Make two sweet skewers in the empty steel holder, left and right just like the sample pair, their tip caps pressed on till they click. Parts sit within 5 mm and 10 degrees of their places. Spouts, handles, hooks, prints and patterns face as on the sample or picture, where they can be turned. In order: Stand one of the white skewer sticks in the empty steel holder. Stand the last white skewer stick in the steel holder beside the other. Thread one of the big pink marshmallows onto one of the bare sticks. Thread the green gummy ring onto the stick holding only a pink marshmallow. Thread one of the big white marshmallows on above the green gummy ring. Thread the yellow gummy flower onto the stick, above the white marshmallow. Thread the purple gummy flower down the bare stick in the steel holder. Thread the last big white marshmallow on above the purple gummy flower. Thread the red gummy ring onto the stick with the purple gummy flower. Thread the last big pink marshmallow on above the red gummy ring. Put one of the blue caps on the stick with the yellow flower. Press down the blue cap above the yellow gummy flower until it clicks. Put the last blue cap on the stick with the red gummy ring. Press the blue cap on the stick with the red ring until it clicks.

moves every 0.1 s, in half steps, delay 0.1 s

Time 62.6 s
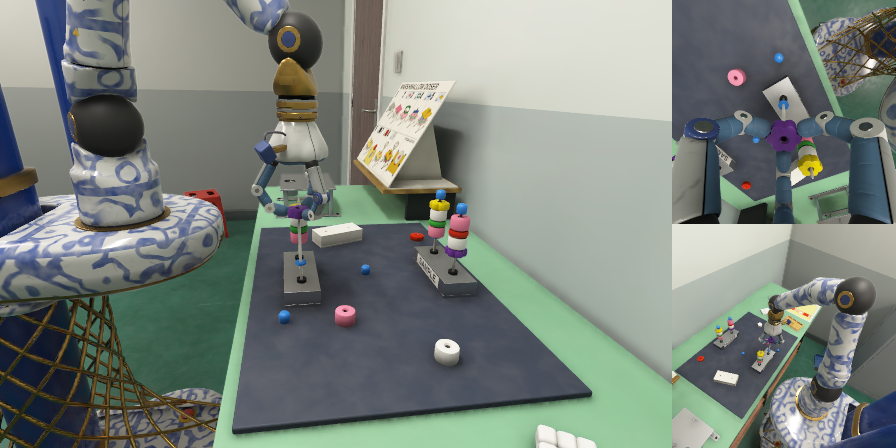C520 R487548390501600500438500579033t500475631i521512630m479512631e422436401

R500488500t500497500i502501500m498501500
R500478500t500495500i503502500m496502500
R500474500i503502500
R498484501t500497501i503502501m497502501
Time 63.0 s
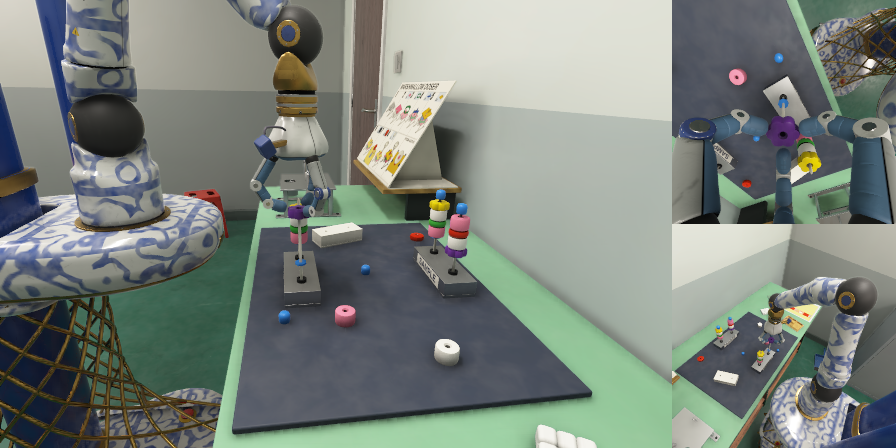C520 R487545390501600500438500579038t500472631i523514631m476513631e421436402

R500494500
Ri502501502m499502502
Rt500500501m499501501
Rt500502501i499499501m501499501
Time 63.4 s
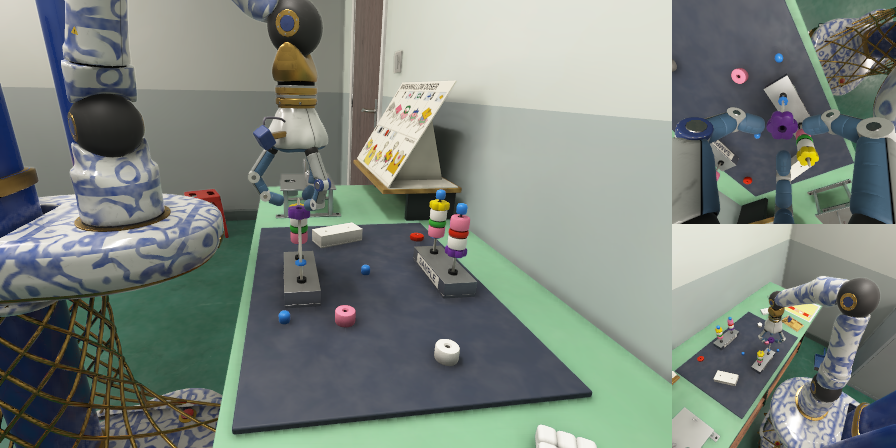C520 R487543390501600500438500579046t500469632i527516632m473515632e420435403

Rt500507500i493496500m507496500
Rt500510500i490494500m510494500
Rt500512500i490494500m510494500
Rt500510500i491495500m509495500
Rt500507500i496497500m504498500
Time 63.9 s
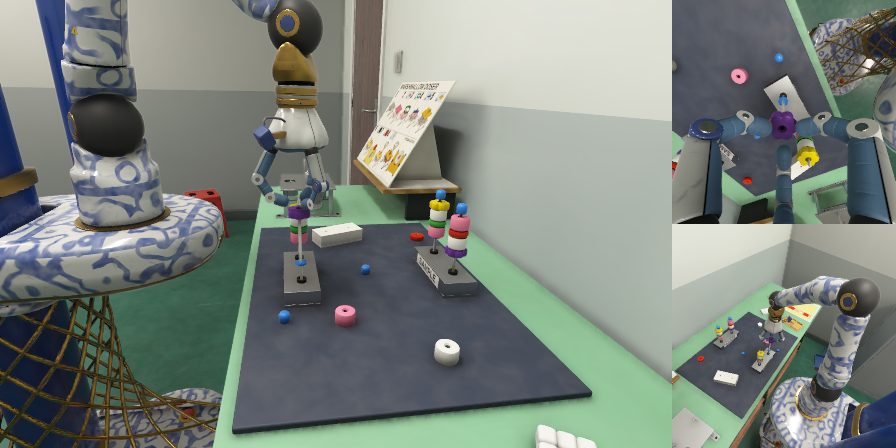C520 R487543390501600500438500579026t500479632i518511633m482510633e420435403

Rt500501500i496498500m504498500
Rt500502500i498499500
Rt500501498i494497497m506497497
Rt500501500i499500500m501500500
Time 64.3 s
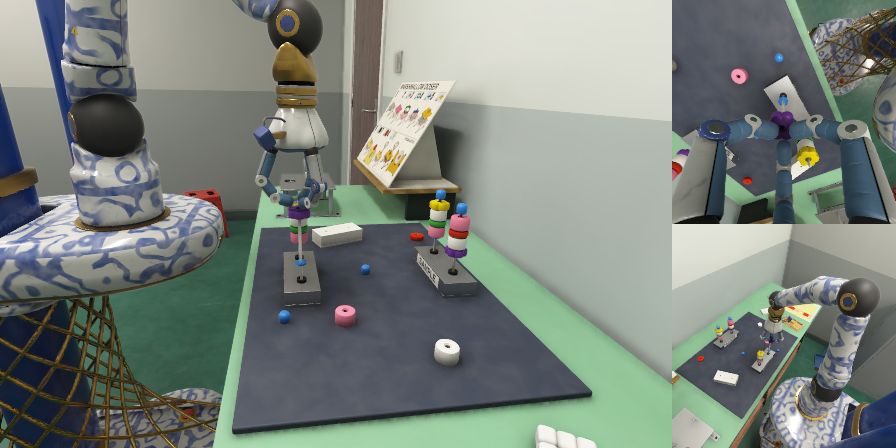C520 R487543390501600500438500579014t500485633i513507633m487507633e420435403

hold
R502502499t500500501i502501501
hold
hold
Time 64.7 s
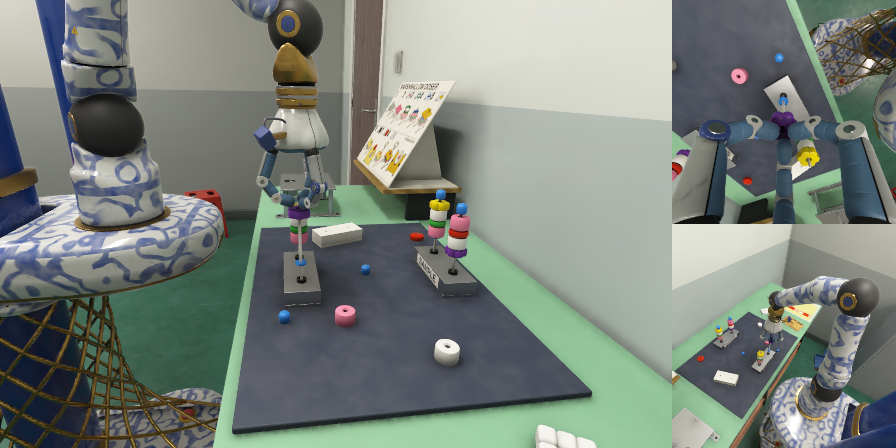C520 R487544390501600500438500579012t500486632i512507632m489507632e420436402

R500500500
R502500499
R502502499
hold
R500502500
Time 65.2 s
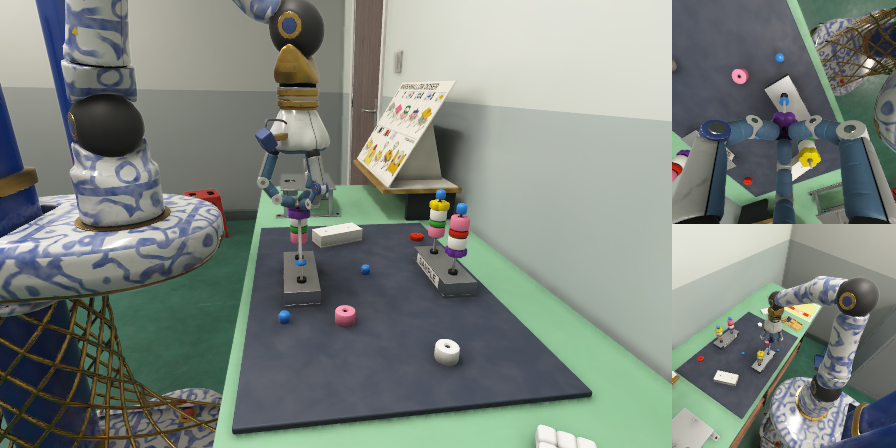C520 R487544390501600500438500579012t500486633i512507633m488507633e421436402

R501506497
R501512497
R500518500
R498530501m499500501
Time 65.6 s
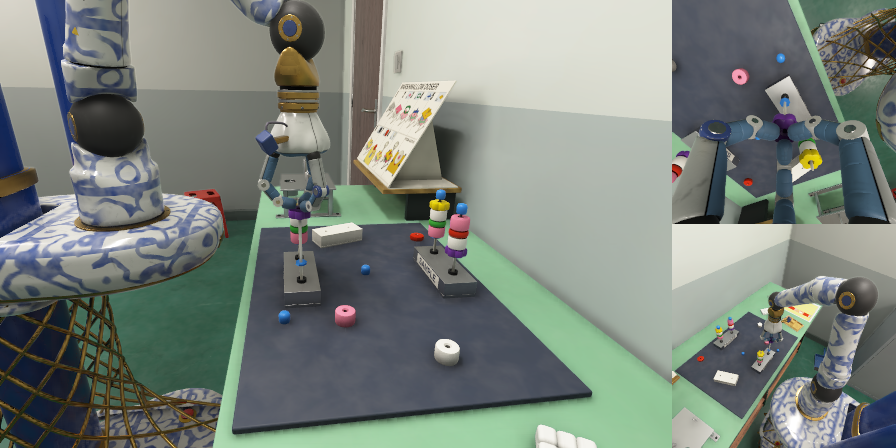C520 R487545390501600500438501579011t500486632i511507631m489507632e421436401

R499548503
R499562503t500499502i501500502m500500501
R499568503t500501500i499499500m502498499
R499570503t500503500i496498499m505497498
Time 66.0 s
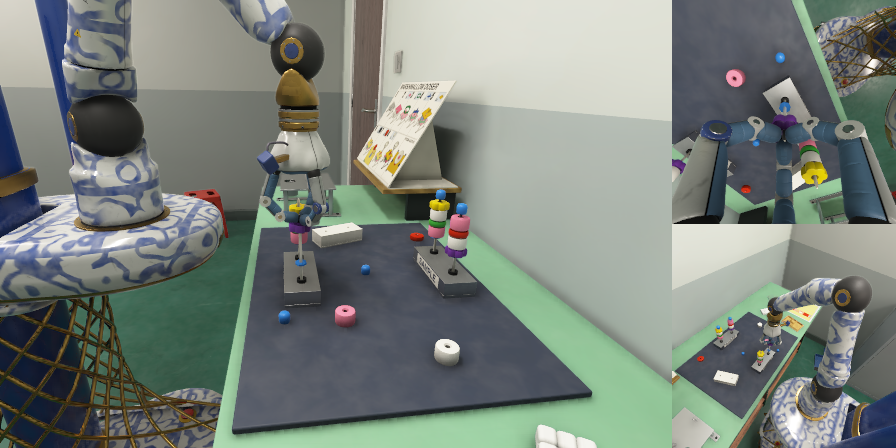C520 R487553390501600500438501579006t500488629i509505629m491505629e425437399

R499570504t500502500
R499568504
R499558503t500500502
R498542501
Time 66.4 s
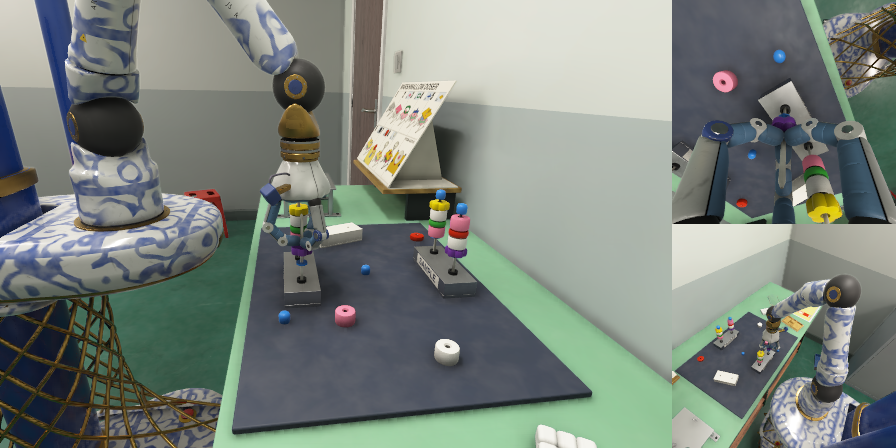C520 R488563391501600500438501579002t500491627i508505627m493503627e432441395

hold
R498522501
R498520501
hold
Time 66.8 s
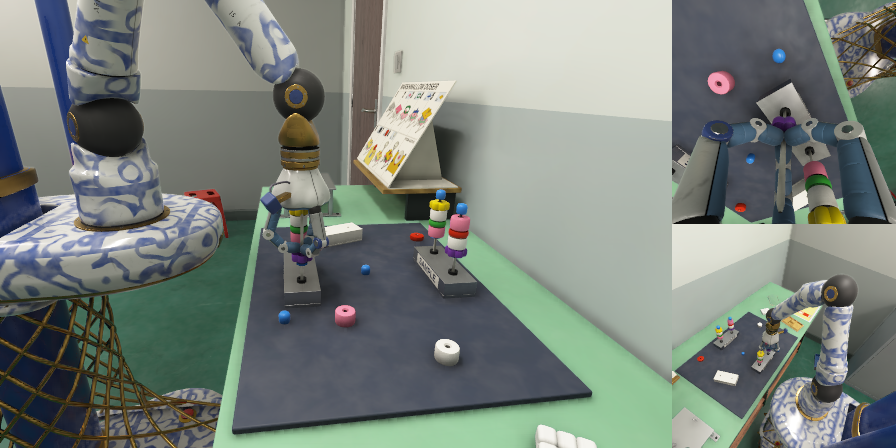C520 R488565391501600500438501579002t500491627i508505627m493503627e434442394

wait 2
R498522501
R498524501
R498524501
hold
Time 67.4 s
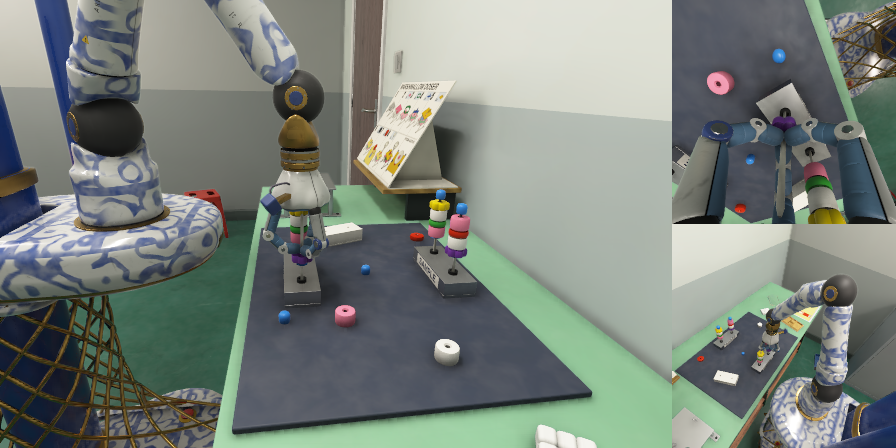C520 R488566391501600500438501579002t500491627i508505627m493503627e434442394

hold
R498516501t500500502
R498510501t500500501i499499500m501500500
R498504501t500499500i501500500m499500500
R497496499t500498500i501501500m499501500
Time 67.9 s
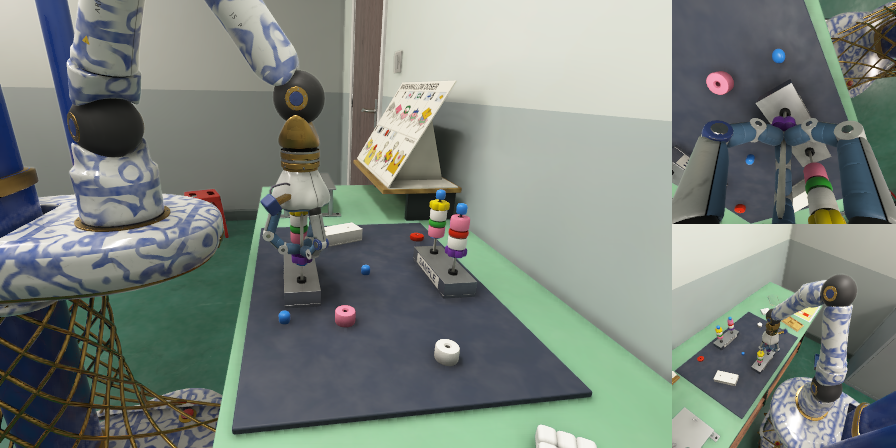C520 R488566391501600500438501579002t500490627i508505627m493503627e434442394

R497482499t500498500i502501500m498501500
R500466500t500497500i502501500m498501500
R500446500t500494501i506503501m494504501
R503434497t500486505i512507504m487508504
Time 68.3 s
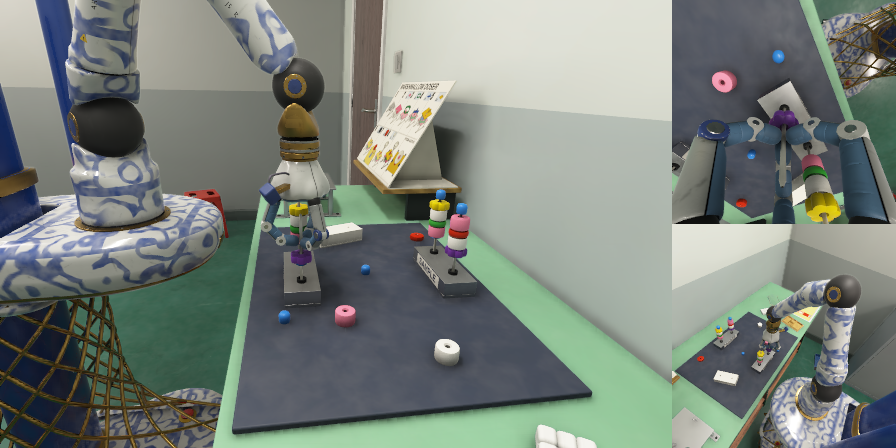C520 R487561391501600500438500579007t500487627i510506627m491504627e431441395

R517444476t500484504i515509504m484510504
R536464455t500487504i512507504m487508504
R553492435500502500500
R561512428500504500500i504502501
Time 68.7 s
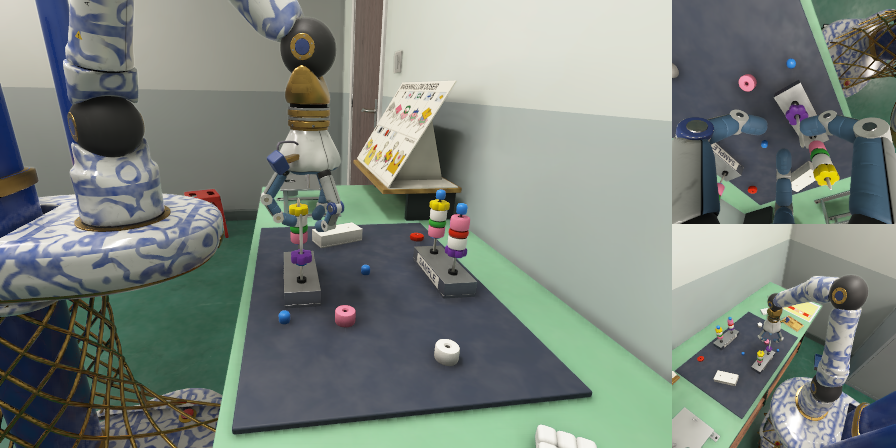C520 R493550384501600500438500579042t500470632i525514632m475514631e427439396

R564524425500506500500t500499500
R565528427500508500500
R568530430499508498500
R571534433497508499500
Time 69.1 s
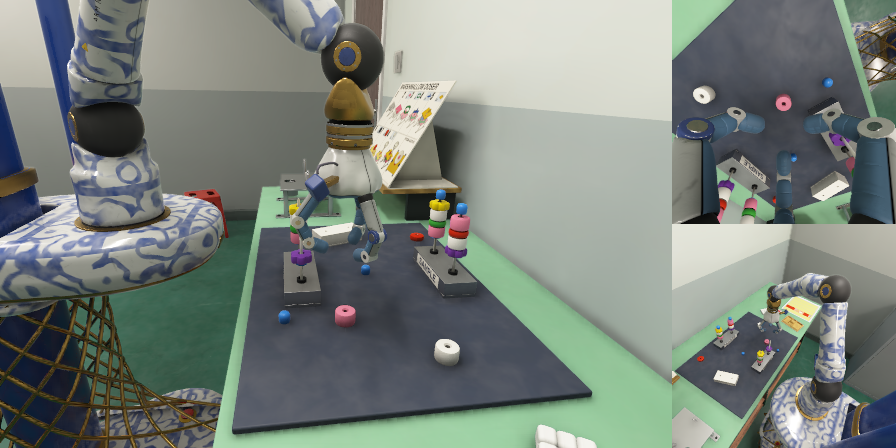C520 R507555369500600501442499582046t500469633i527516632m473515632e439448385

R572538437497508499500
R575542445
R577546452
R578550462
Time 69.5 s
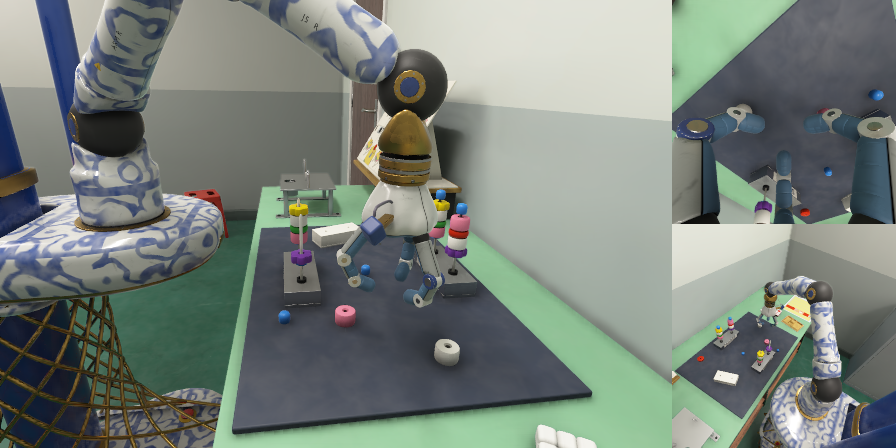C520 R523563356500600501445499584046t500469633i527516632m473515632e452462376

R572550477
R560544491
R544534500
R529524505
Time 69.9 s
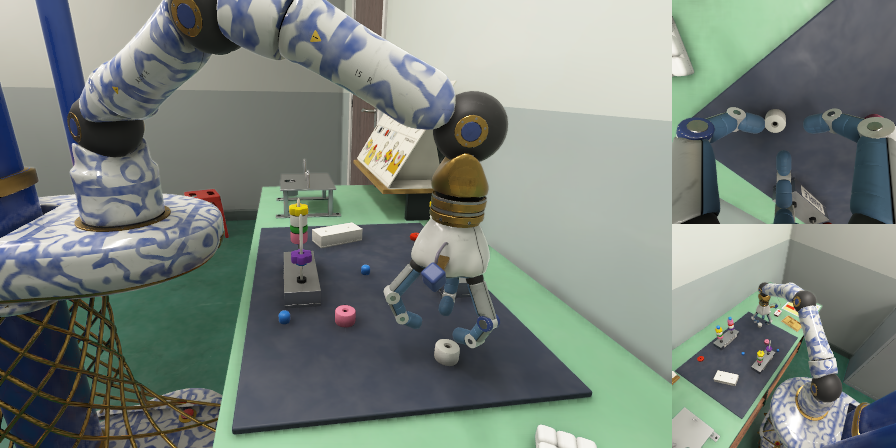C520 R537572352500600501445499584046t500469633i527516632m473515632e464479373

R514514506499502498500
hold
hold
R500498500
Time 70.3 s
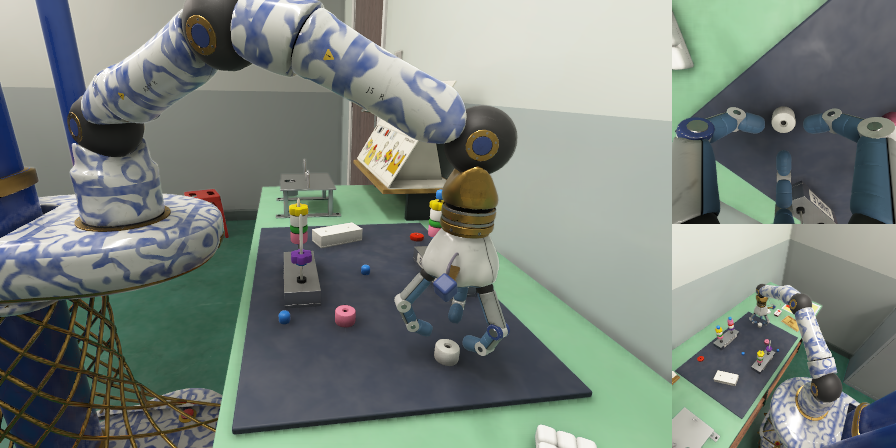C520 R540575353500600500446500584046t500469633i527516632m473515632e467484374

hold
hold
R500506500500508500500
R502514499500518500500
R502520499500522500500
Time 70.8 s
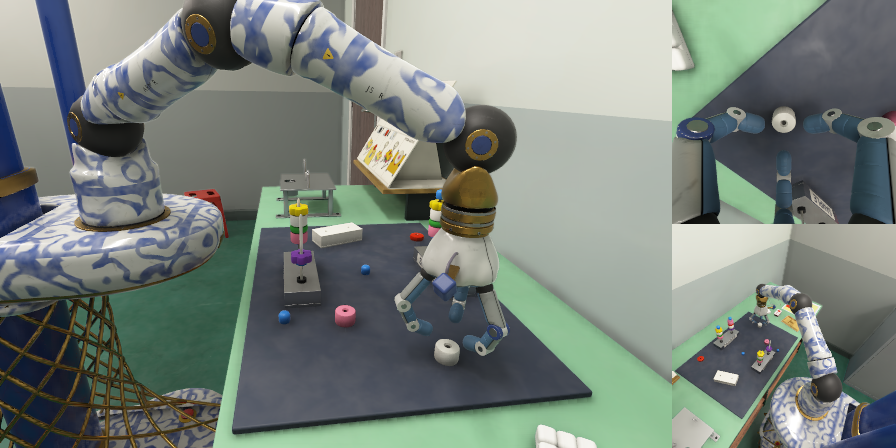C520 R540575353501600500448500586046t500469633i527516632m473515632e467484374

R500522500500522500500
R500526500500514500500
R501528502
R501518502
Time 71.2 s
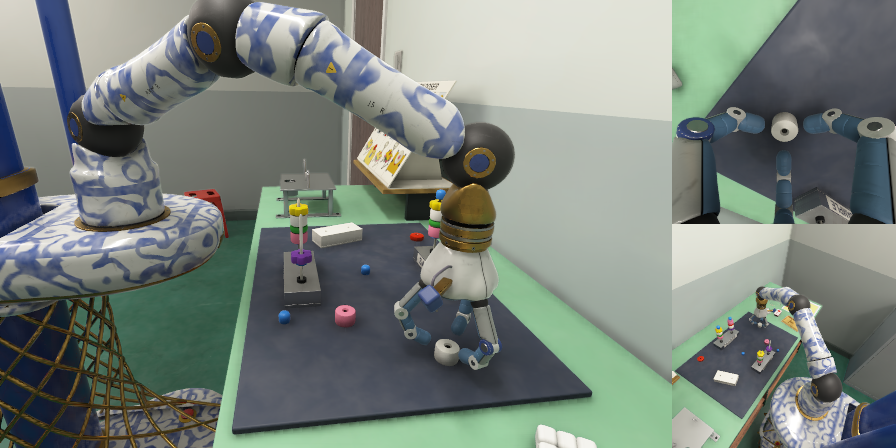C520 R540580353501600500461500592046t500469633i527516632m473515632e468486374

R500506500
hold
hold
R500502500t500502500i498499500m502499500
Rt500507500i493496500m507496500
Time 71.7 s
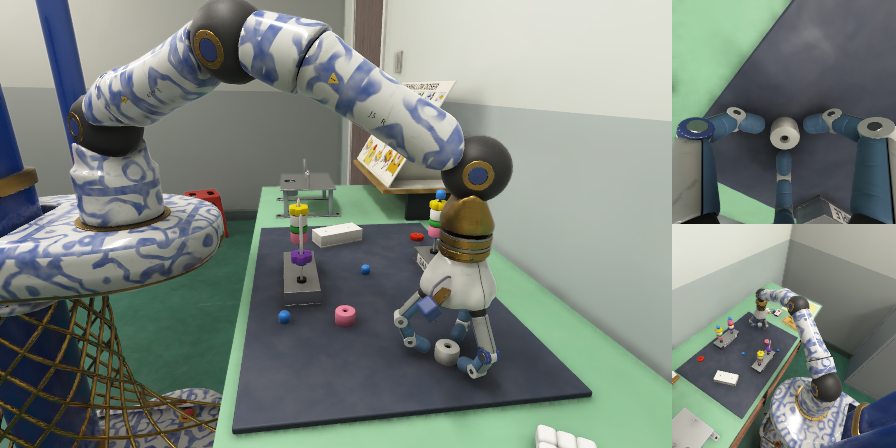C520 R540582353501600500461500592046t500469633i527516632m473515632e469487374

R500502500t500510500i490494500m510494500
Rt500512500i490494500m510494500
Rt500501499i499499499m501500499
Rt500501498i497499497m502499497
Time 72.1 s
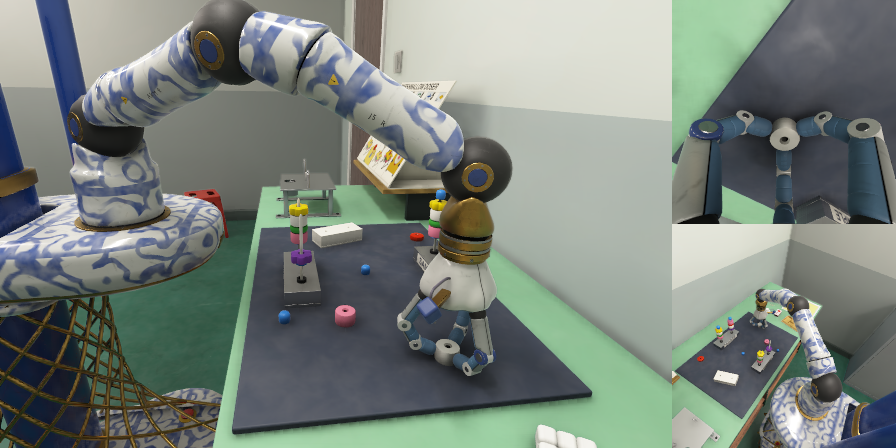C520 R540583353501600500461500592027t500478633i519511633m481510633e469488374

Rt500503496i495497495m505497495
R500498500t500504498
R498488501t500504499i494497498m506497498
R497474503
